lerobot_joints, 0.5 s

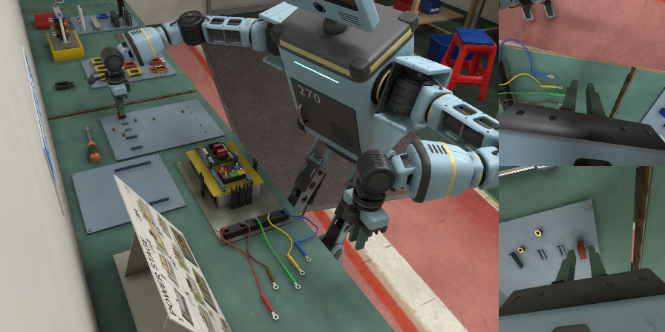R joints 104 69 -98 55 97 -74 0, 477 -657 37, -1 0 -100, -25 -97 0, 25. L joints 127 78 -106 120 -90 86 23, 403 390 143, 1 0 -100, 32 95 0, 17. Torso joints 431. Base. Camera 1088 751 911, -53 -59 -61, -76 65 3
{"right_j1.pos": 103.8, "right_j2.pos": 69.2, "right_j3.pos": -97.6, "right_j4.pos": 55.3, "right_j5.pos": 96.7, "right_j6.pos": -74.3, "right_j7.pos": 0.1, "right_grip.pos": 22, "left_j1.pos": 126.9, "left_j2.pos": 78.0, "left_j3.pos": -105.6, "left_j4.pos": 120.1, "left_j5.pos": -89.5, "left_j6.pos": 85.9, "left_j7.pos": 23.0, "left_grip.pos": 16, "t1.pos": 430.9, "forward.pos": 0.0, "left.pos": 0.0, "turn_left.pos": 0.0}

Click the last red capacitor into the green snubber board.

{"right_j1.pos": 102.2, "right_j2.pos": 68.5, "right_j3.pos": -97.5, "right_j4.pos": 54.2, "right_j5.pos": 97.2, "right_j6.pos": -72.9, "right_j7.pos": -0.1, "right_grip.pos": 22, "left_j1.pos": 126.9, "left_j2.pos": 78.0, "left_j3.pos": -105.6, "left_j4.pos": 120.1, "left_j5.pos": -89.5, "left_j6.pos": 85.9, "left_j7.pos": 23.0, "left_grip.pos": 16, "t1.pos": 430.9, "forward.pos": 0.0, "left.pos": 0.0, "turn_left.pos": 0.0}
